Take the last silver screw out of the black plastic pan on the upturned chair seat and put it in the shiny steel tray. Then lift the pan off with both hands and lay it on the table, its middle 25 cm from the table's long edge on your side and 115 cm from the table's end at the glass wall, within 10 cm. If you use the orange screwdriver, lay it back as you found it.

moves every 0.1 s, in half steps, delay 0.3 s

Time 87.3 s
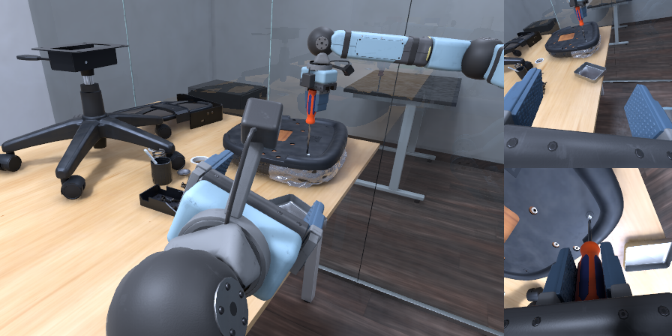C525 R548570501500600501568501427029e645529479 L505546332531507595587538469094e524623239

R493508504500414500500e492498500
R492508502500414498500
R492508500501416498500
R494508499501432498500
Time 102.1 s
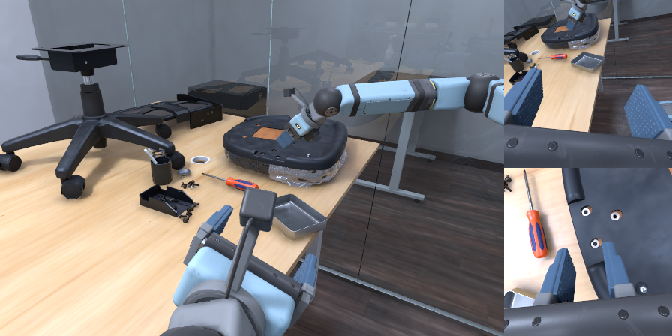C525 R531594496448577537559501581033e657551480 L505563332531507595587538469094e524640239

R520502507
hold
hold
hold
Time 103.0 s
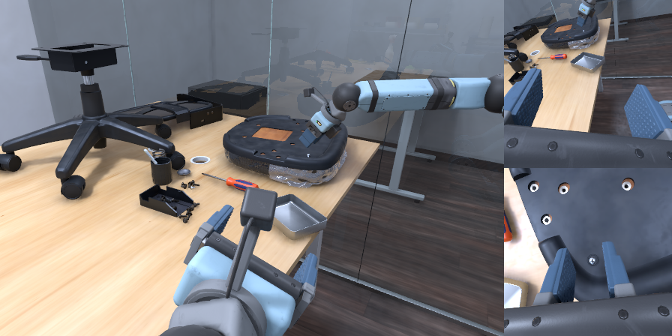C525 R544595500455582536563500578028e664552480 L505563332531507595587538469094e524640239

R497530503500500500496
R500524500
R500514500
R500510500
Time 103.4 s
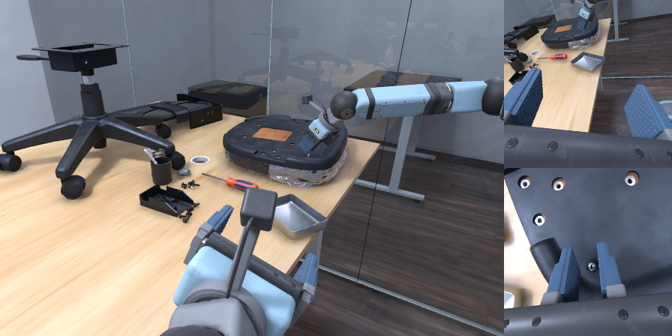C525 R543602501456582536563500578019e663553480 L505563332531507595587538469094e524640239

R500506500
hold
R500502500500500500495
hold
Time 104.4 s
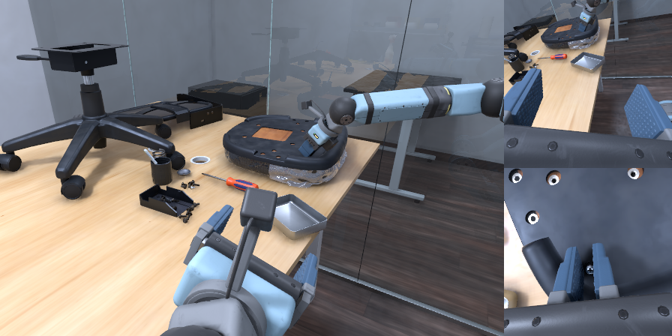C525 R543604501455582536563500578010e663554480 L505563332531507595587538469094e524640239

hold
hold
R500502500500500498497
R500500500
R500498500
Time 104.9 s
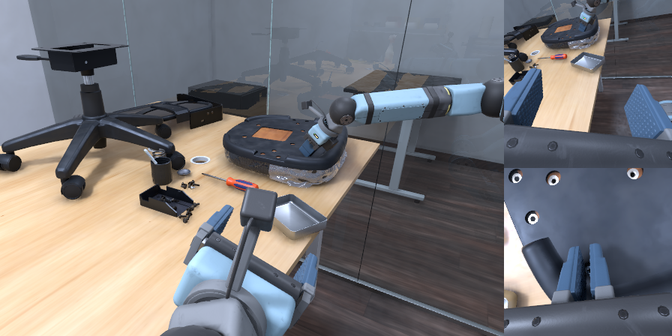C525 R543604501455582536563500578009e663554480 L505563332531507595587538469094e524640239

R500494500
R500490500e500492502
Re500492500
hold
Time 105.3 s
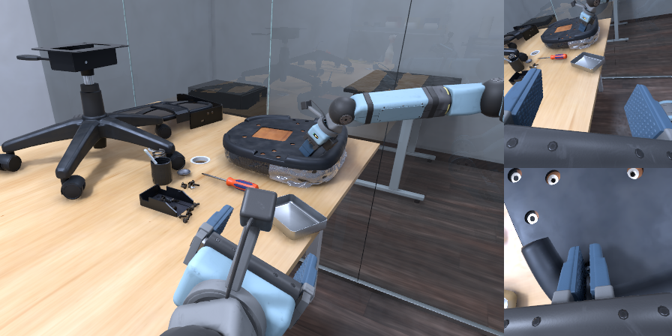C525 R543604501456582536563500578008e663554480 L505563332531507595587538469094e524640239

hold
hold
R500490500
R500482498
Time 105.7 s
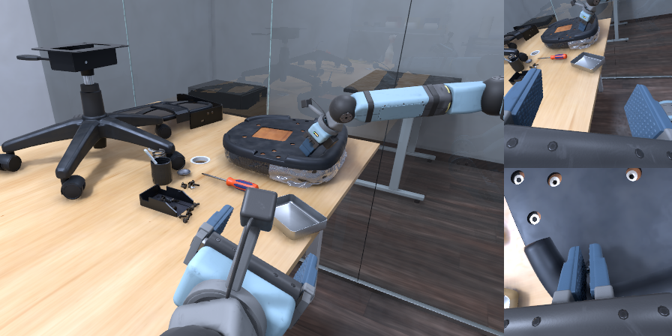C525 R543603501456582536563500578008e663553480 L505563332531507595587538469094e525639239

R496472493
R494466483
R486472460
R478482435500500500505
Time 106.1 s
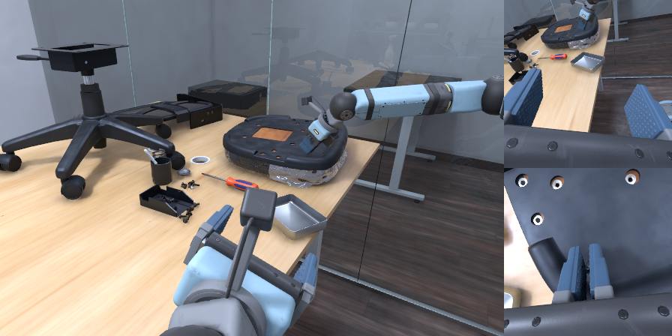C525 R543599501456582536563500578009e663552480 L505563332531507595587538469094e525639239

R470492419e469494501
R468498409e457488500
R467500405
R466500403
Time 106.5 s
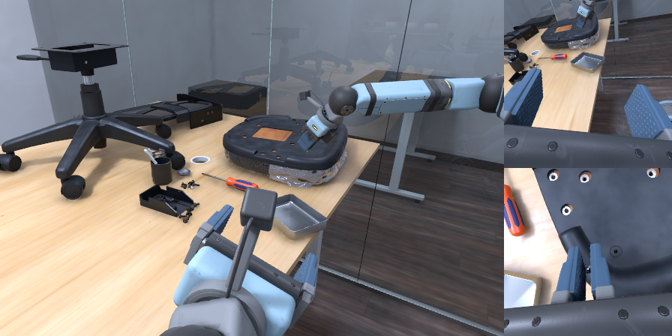C525 R538595488456582536563500578010e658551480 L505563332531507595587538469094e525639239

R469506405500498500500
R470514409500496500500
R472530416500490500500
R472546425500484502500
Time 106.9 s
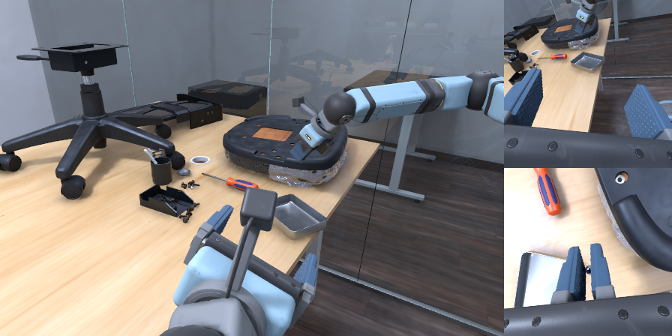C525 R531595467456582536563499578010e647550480 L505563332531507595587538469094e525639239

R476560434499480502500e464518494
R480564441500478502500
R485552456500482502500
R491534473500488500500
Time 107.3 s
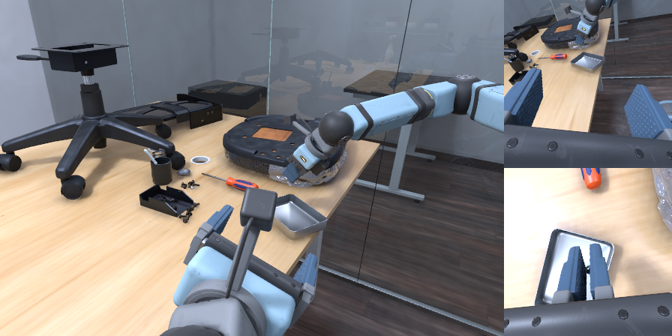C525 R525605450451582531554500584008e637553478 L505563332531507595587538469094e525639239

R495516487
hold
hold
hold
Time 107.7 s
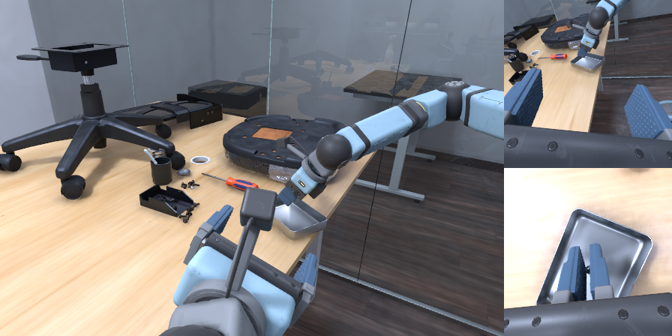C525 R522613443448581527545500589008e633557478 L505563332531507595587538469094e525639239

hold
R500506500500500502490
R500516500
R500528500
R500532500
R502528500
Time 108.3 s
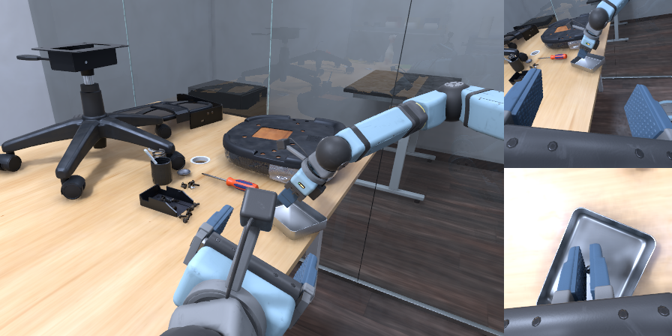C525 R523614443448581527545500589008e633558478 L505563332531507595587538469094e525639239

R500520500
R500510500
R500504500500500498518
hold
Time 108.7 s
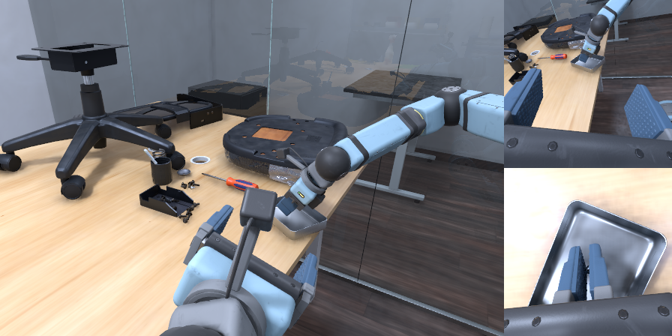C525 R523620443448581527545500589007e632561477 L505563332531507595587538469094e525639239

hold
hold
hold
hold
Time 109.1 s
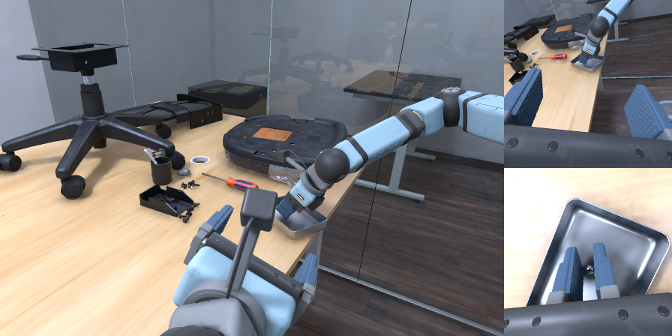C525 R522621443448581527545500589025e632561477 L505563332531507595587538469094e525639239

hold
hold
R502484500
R502464500
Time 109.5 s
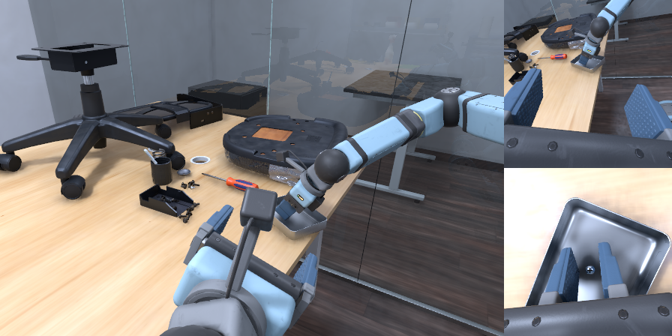C525 R522621443448581527545500589025e632561477 L505563332531507595587538469094e525639239

R500436500
R500414502498500500500
R505410511493508504500
R513418521487520507500e528468506 Le500500500
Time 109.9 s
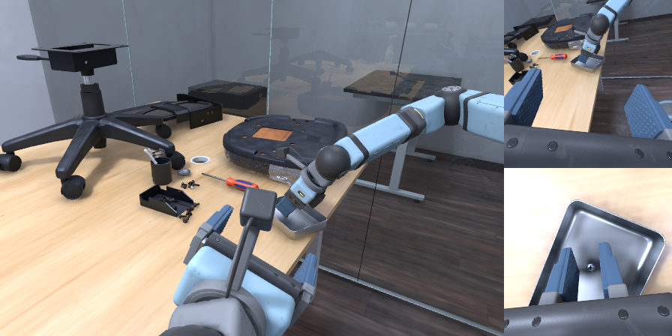C525 R523616442448581527545500589025e633557478 L505563332531507595587538469094e525639239

R524438541474538512500e543480506
R533456558463554517500
R539470569455564519500
R543476574454568521500
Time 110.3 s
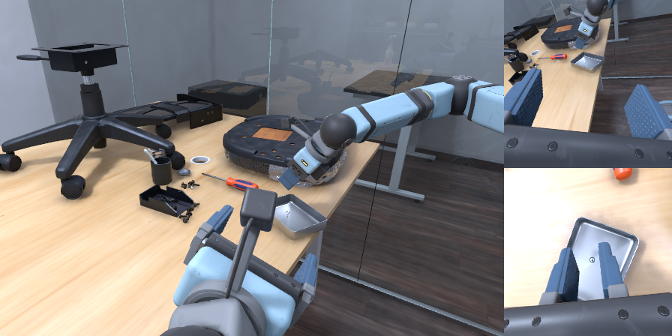C525 R525597446448581526555508583025e640551479 L505563332531507595587538469094e525639239

R545478576452570522500
R545478574451570520500
R545480574453570520500e564500499
R543482574453570520525e561498496
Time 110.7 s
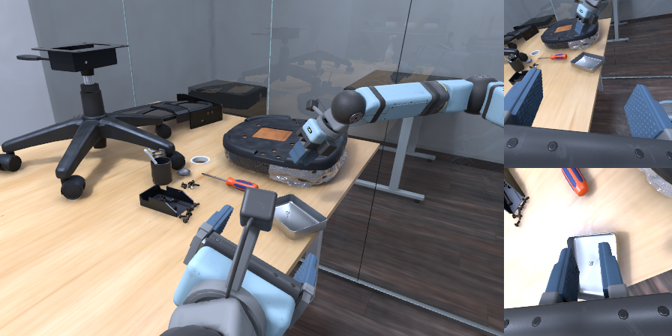C525 R534590461447581524582541539025e656553480 L505563332531507595587538469094e524640239

R545484574451570520500e556500495
R545488574451570520540
R545492576453570518527
R543494576453570518500
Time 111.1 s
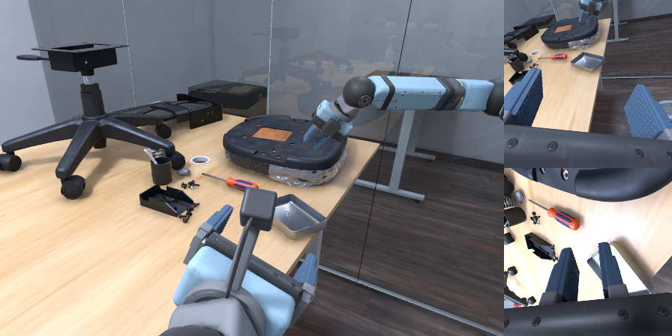C525 R544586478447582522578557475034e669554479 L505563332531507595587538469094e525639239

R543494574451570518500
R545498574451570518500
R545502576451572518500
R545504574452570516500
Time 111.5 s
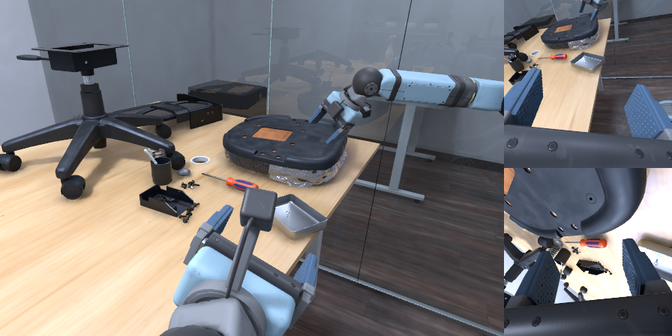C525 R554584494447582521541546422071e679555478 L505563332531507595587538469094e525639239

R545506574452570516500
R545508574452572516500
R545512576450572516500
R543516574450570514500e514496497
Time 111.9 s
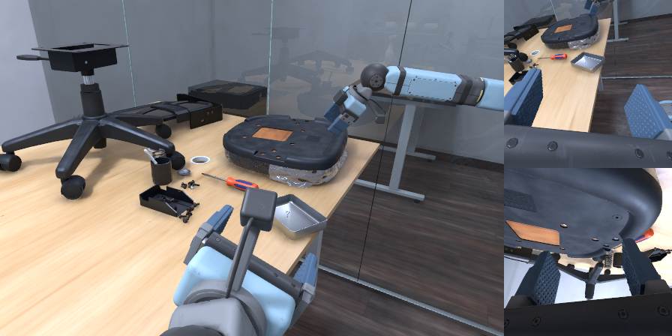C525 R564584510446582518487514402071e685555476 L505563332531507595587538469094e525639239

R545516574452570514500e508494500
R545516574452570514500
R545520574452570514500
R545522574452570514500
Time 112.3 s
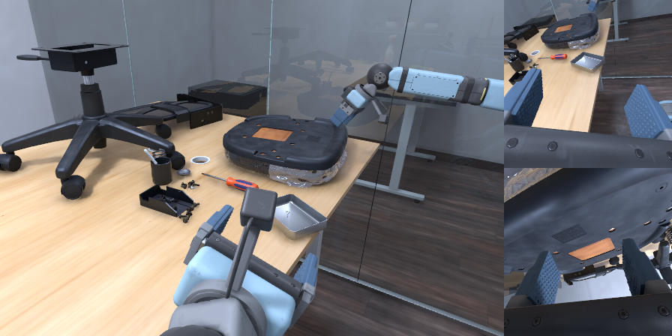C525 R573587527446583516438474426071e688555475 L505563332531507595587538469094e525639239

R542522570453568511500
R538520565457562510500
R528514549469548508500
R520510530481530505500
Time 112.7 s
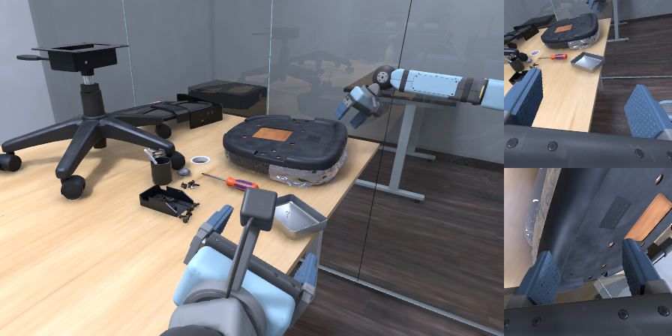C525 R584592543446583514416448482071e687556475 L505563332531507595587538469094e525639239

R508506515490514502500
hold
R500500500
hold
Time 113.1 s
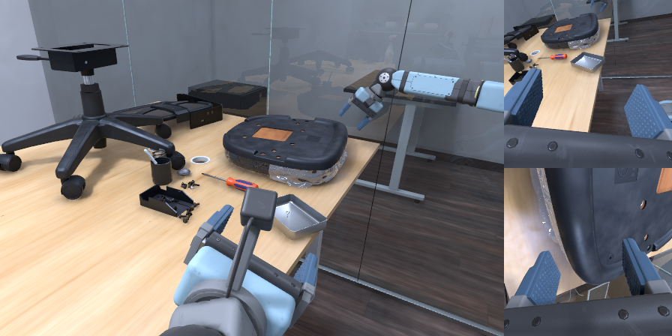C525 R589594553445583513420444520071e685557476 L505563332531507595587538469094e525639239

R500500500500500500495
R496510501
R492522502500500500490
R490534502
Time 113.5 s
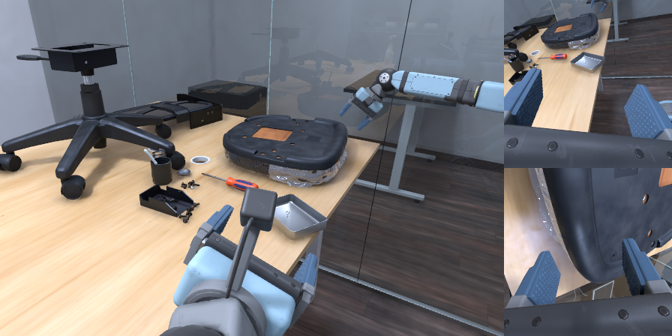C525 R589595553446583513420444520071e685557476 L505563332531507595587538469094e525639239

R488540503502502500500
R486538503
R486532503
R488526503e486500503
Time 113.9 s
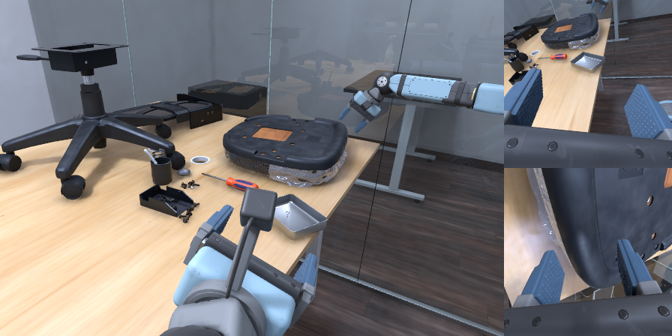C525 R588600553446583514420444521061e683558476 L505563332531507595587538469094e525639239

R490516502
R492510502
R494510501
hold
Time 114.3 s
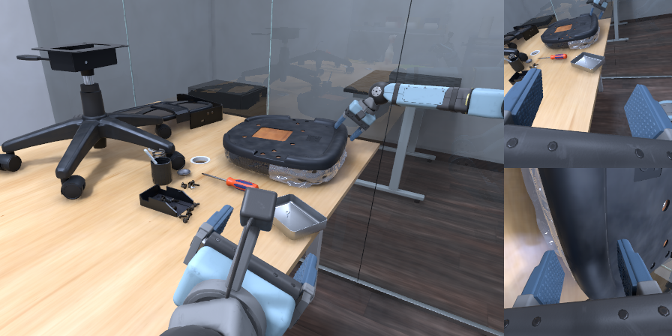C525 R585607554446583514420444521061e680559477 L505563332531507595587538469094e525639239

hold
R500498500500500500460
R500500500500500500460
R500500500500500500460
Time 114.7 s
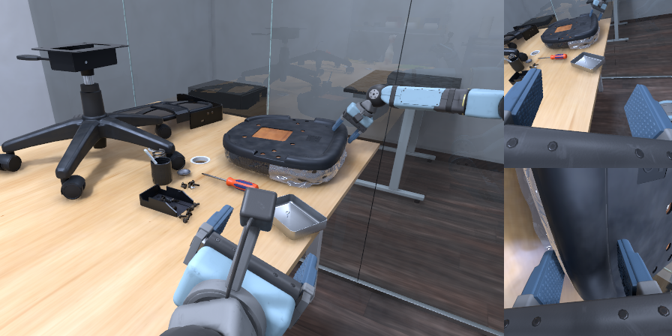C525 R584608554446583514420444521061e679559477 L505563332531507595587538469094e525639239

R500500500500500500460
R498496499500500500490
R498496499500498500490
R498496499500498500490
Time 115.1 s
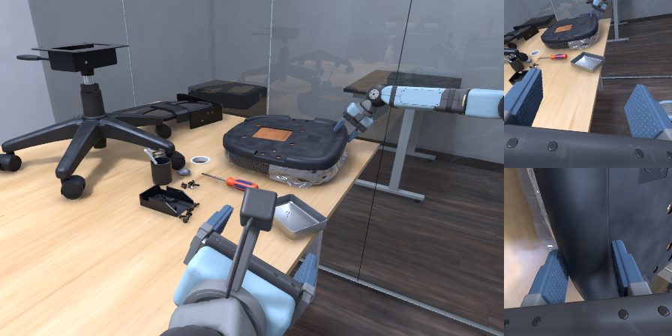C525 R584608554446583514420444521048e679559477 L505563332531507595587538469094e525639239

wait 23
R498492500
R500488500501502498500
R500476500501502494500
R498464500502502491500
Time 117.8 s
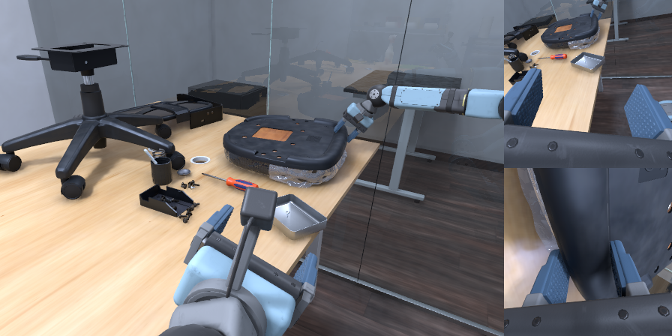C525 R584608554446583514420444521048e679559477 L505563332531507595587538469094e525639239

R496464501502502491500
R496466501502500493500
R496462501502500491500
R492460500502500491500 L500500502500500498500
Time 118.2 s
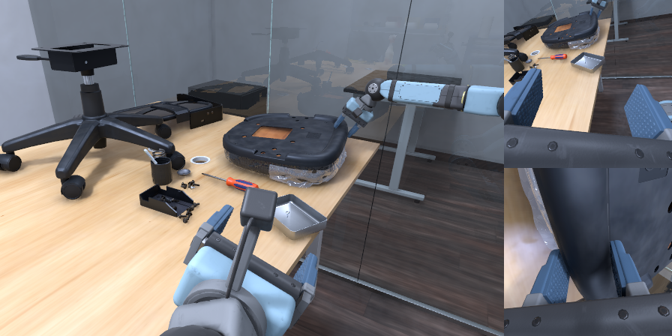C525 R584602554451586515417449521048e678558478 L505563332531507595587538469094e525639239

R489462498502500491500 L502502516496498493500
R489466497502500493500 L505502536490498484500
R488476486503500495500 L511502561480496470500
R486486475501500498500 L514504585473494457500e467484559
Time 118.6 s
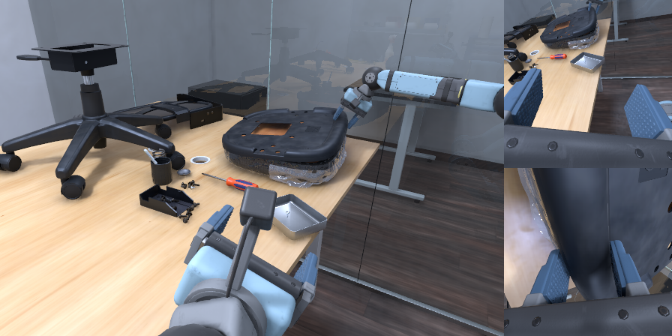C525 R582594554458589516413455520048e674556478 L505563334531508595588535469094e524639239

R485494463 L516508599470492452500e471484577
R485500456500496500500 L517510605469490450476e475482584
R484502452e517494496 L518510607469488450500e482482587
R484506452e516494496 L518514607469486448474e491482591
